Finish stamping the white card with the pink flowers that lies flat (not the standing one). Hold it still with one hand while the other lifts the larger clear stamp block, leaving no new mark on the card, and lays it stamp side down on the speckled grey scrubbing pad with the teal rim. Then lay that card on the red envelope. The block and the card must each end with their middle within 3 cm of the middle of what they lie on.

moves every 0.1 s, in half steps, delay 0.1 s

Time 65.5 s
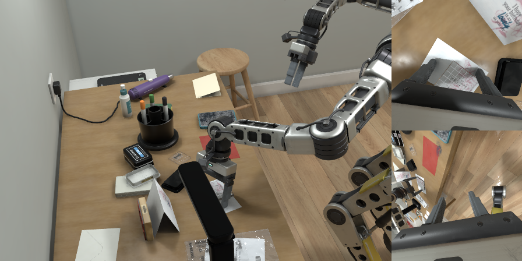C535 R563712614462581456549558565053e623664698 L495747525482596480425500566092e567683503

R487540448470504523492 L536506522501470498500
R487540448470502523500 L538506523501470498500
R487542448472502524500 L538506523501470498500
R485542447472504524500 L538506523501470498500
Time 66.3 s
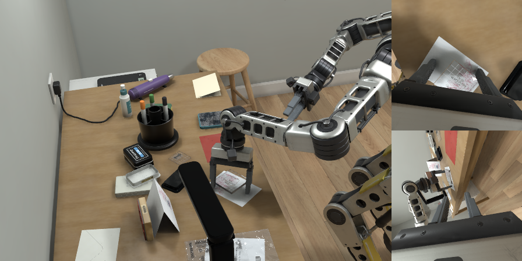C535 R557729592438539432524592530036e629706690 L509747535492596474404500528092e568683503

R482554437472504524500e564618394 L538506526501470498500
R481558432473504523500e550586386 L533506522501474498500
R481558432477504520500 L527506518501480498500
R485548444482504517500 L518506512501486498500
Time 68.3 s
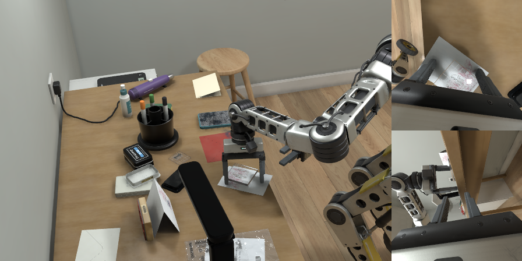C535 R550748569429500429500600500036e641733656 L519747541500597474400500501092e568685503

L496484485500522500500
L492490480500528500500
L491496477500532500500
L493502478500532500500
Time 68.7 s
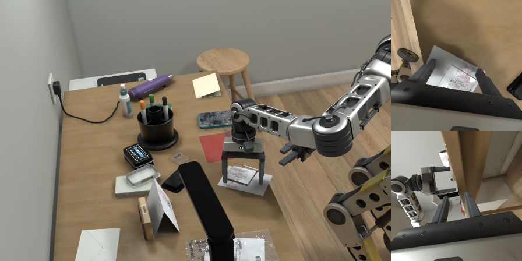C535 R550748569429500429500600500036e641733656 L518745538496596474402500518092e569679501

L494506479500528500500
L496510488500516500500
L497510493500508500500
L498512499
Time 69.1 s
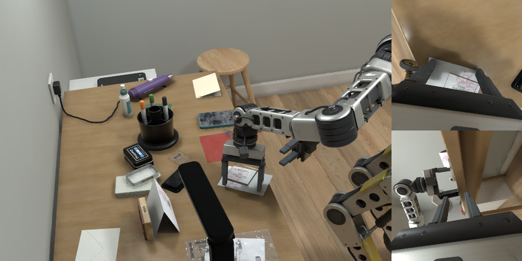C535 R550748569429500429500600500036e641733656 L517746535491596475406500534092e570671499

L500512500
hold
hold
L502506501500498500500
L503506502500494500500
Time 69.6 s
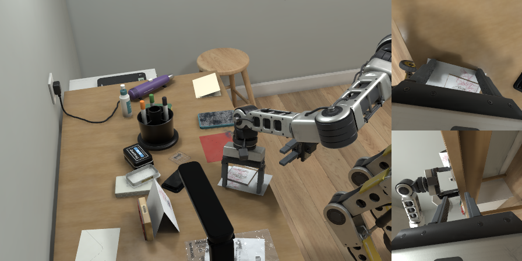C535 R550748569429500429500600500036e641733655 L517747534491596475406500535092e570672499

L504506508501490498500
L508506513503486499500
L511506517502480501500
L511506519500476500500
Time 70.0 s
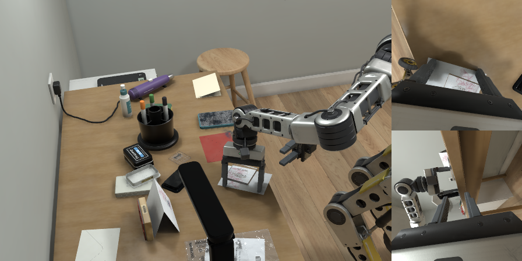C535 R550748569429500429500600500036e641733656 L517747535492596475404500529092e570674500

L512506522501474498500
L512506522501476498500
L511506519500478500500
L509506516500482500500
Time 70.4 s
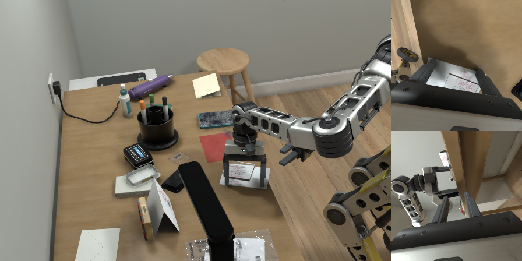C535 R550748569429500429500600500036e641733656 L519747539497596474401500512092e569681501

L508506510500488500500
L507506507
L506506506503496499500
L502506504
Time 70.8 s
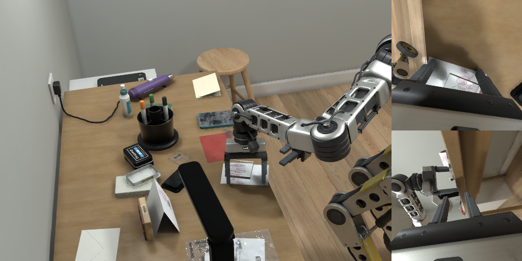C535 R550748569429500429500600500036e641733656 L521747541499596473400500503092e568684503

hold
L502506501500500500500
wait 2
L506506502
L511506502
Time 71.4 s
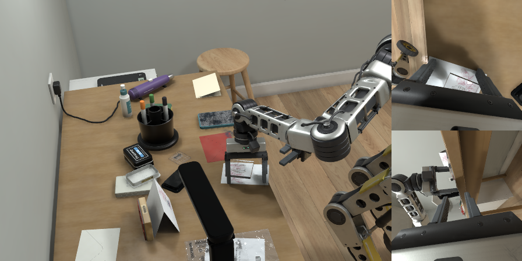C535 R550748569429500429500600500036e641733655 L521747542499596474400500503092e568684503

L515506503
L518506505
L523506506501498498500
L524506504
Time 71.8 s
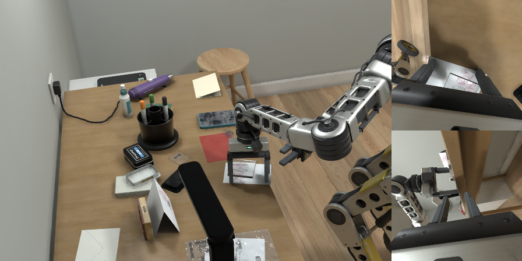C535 R550748569429500429500600500036e641733656 L523747542499596474400500503092e569682502

L524506504
L521506504498498499500
L518506505
L512506503
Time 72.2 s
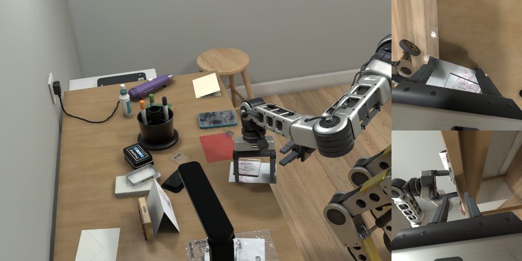C535 R550748569429500429500600500036e641733656 L527747543500596474400500502092e569679501

L509506501
hold
hold
L504506501
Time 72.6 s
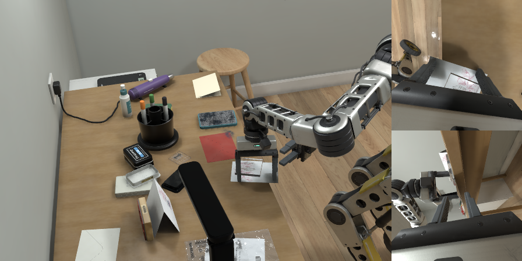C535 R550748569429500429500600500036e641733655 L529747544500596473400500501092e569679501

hold
R498500499e493496503
R491500492e486492496
R485500483500500500492e478488486
R476502472
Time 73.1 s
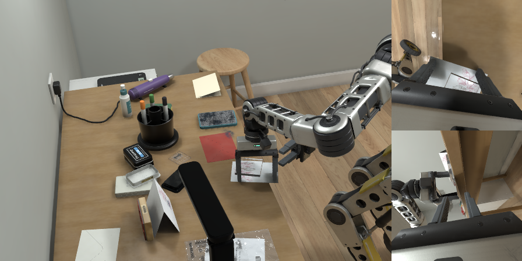C535 R549748568429500429500600500036e640732655 L529747544500596473400500501092e569679501

R466502468500500500486
R468502469
R476500479
R489500488
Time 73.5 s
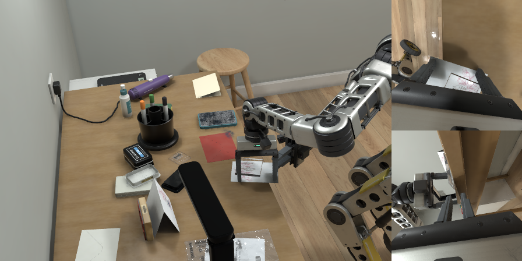C535 R543748562429500429500600500020e633727648 L529747544500596473400500501092e569679501

hold
hold
R500500500500500500480
hold
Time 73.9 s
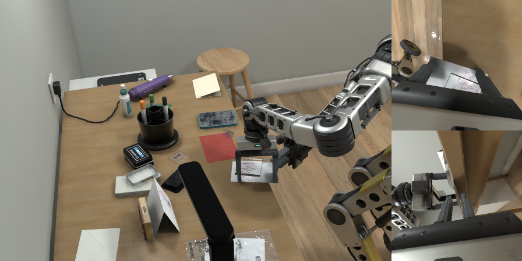C535 R542748561429500429500600500020e631726646 L529747544500596473400500501092e569679501

hold
hold
L503502499
L503488499
L501470503503500499500
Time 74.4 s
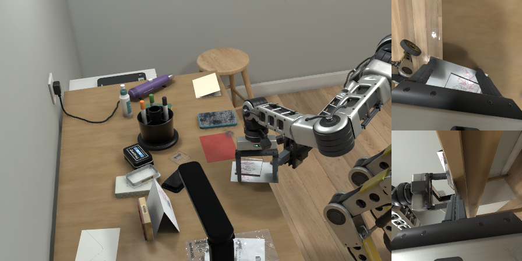C535 R542748561429500429500600500000e631726646 L529747544500596473400500501092e569679501

L493458517510508499500
L487458537516518498500
L482472548520522499500
L480488552521524497500
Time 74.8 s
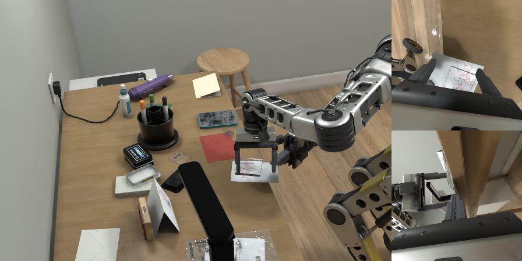C535 R542748561429500429500600500000e631726646 L528740547499598479400501507092e569675500

R500500500 L483498547518520498500
L486498539513512499500
L493498522507506500500
L497500508
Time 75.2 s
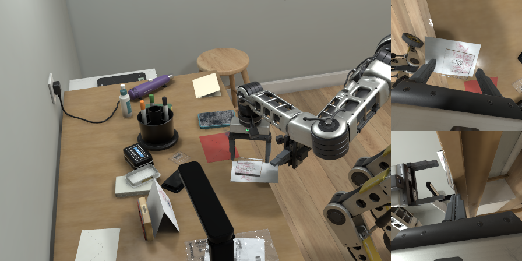C535 R542748561429500429500600500000e631726646 L524738557498600492402500521092e568683503

hold
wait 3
R502500501
hold
hold
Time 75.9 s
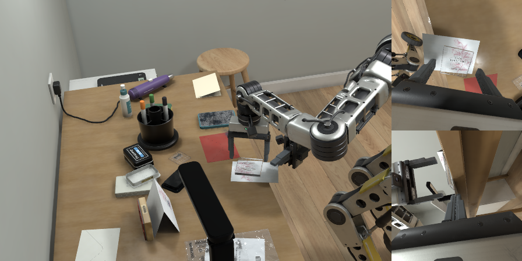C535 R542748561429500429500600500000e631726646 L524738558498600494402500522092e568684503

hold
L500510500
L502522501500498500500
L502532501
L500536500500498500495
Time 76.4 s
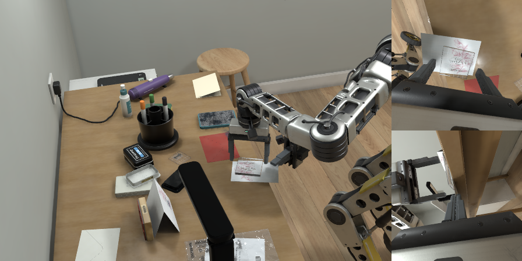C535 R542748561429500429500600500000e632726646 L524741558498600494402500521092e568684503

L500530500
L500520500
L500510500
hold
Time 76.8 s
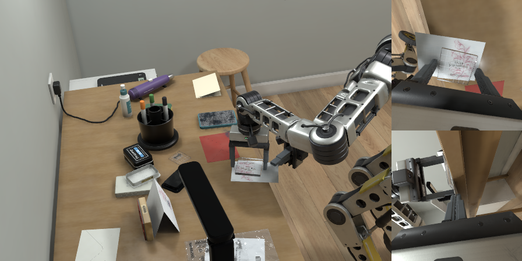C535 R542748561429500429500600500000e632726646 L524746558498600494402500521087e568687504

hold
L500500500500500500496
hold
L500500500500500500481
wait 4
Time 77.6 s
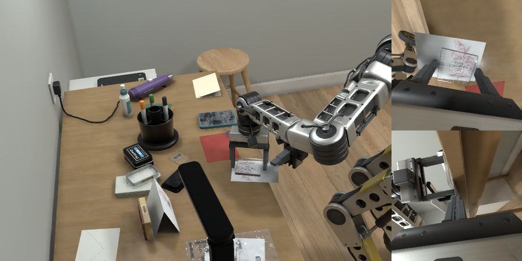C535 R542748561429500429500600500000e632726646 L524747558498600494402500521075e568687504

hold
L500498500
L500486500500500500490
L500470500
L500458500
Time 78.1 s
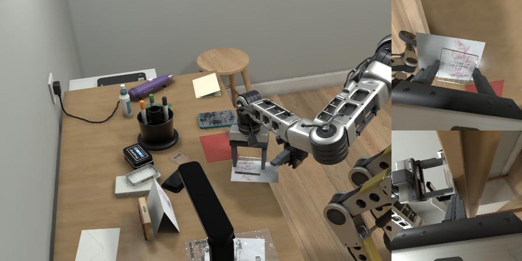C535 R542748561429500429500600500000e632726646 L524745558498600494402500521075e568687504

L500458500
L502474501
L500490500
hold
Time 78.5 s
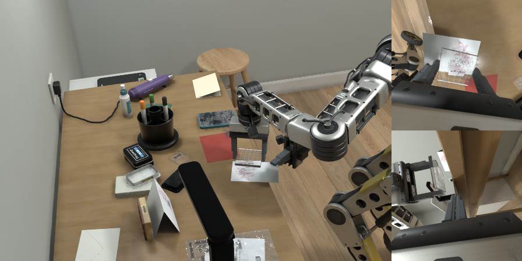C535 R542748561429500429500600500000e632726646 L524738558498600494402500521075e568684503

hold
L495500518500504500500
L488498540500510500500
R500500500 L477498567498518499500
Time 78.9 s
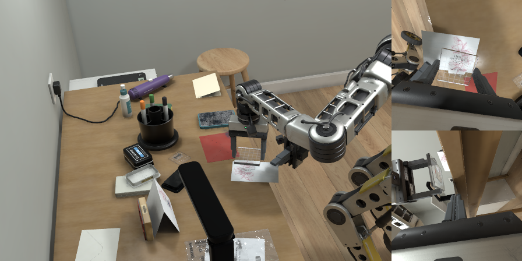C535 R542748561429500429500600500000e632726646 L523738561498600494403500523075e567686504

L471496586500526500500e454556583
L469496597500532500500e451530585
Re495496504 L468494594499536502500e452506579
L470494588499536502500e459502579
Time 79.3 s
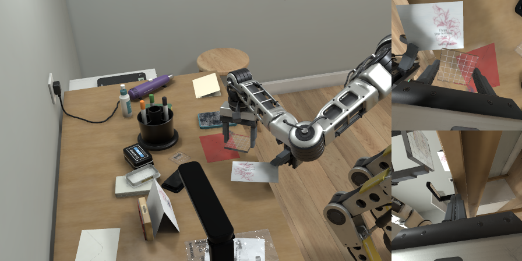C535 R542748561429500429500600500000e632726646 L517737579498600494409501542075e558697520

L471494586502536501500
L472496585502536501500
L471496586502536501500
L470496588502536501500
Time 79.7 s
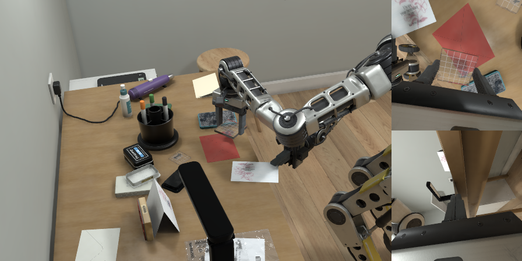C535 R542748561429500429500600500000e631725647 L511736597496600494424500564075e550698538

L469496593502536501500
L469500597500534500500
L470506595499530502500
L474522574501522503500
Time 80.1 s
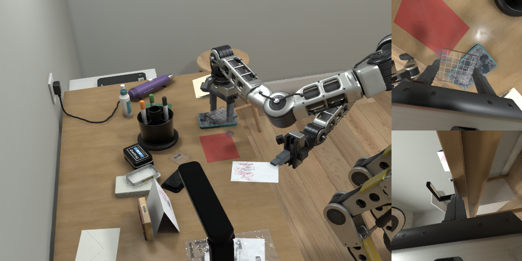C535 R542748561429500429500600500000e631725647 L505736617495600495442501582075e547696558

L483538547502512501500
L493538522
L497528508502502501500
L500514500
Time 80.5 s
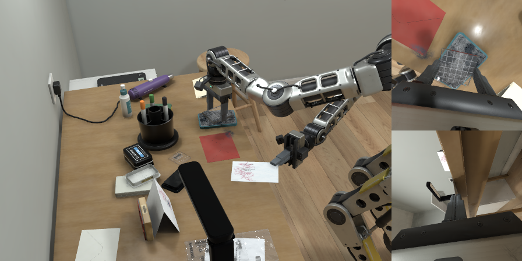C535 R542748561429500429500600500000e631725647 L502742626494600496449500586075e547695570

L501504498500500500500
hold
hold
R500500500500500500540 L500502500500500500521
R500500500500500500540
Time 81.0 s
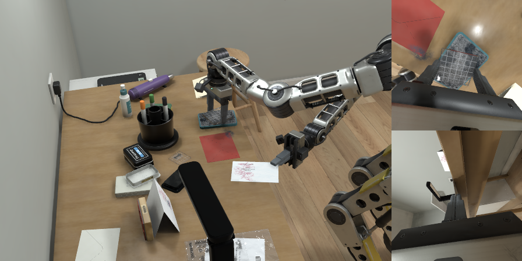C535 R542748561429500429500600500000e631725647 L502743626494600497450500586075e548696570

R500500500500500500540
R500500500500500500540
R500500500500500500540
R500500500500500500540
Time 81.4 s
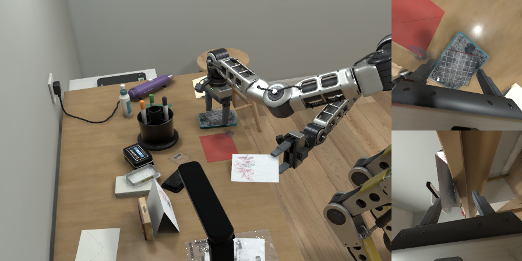C535 R542748561429500429500600500079e631725647 L502744626494600497450500586096e548696570

R500500500500500500530
hold
R502500501 L500496500
R509500511 L500482500
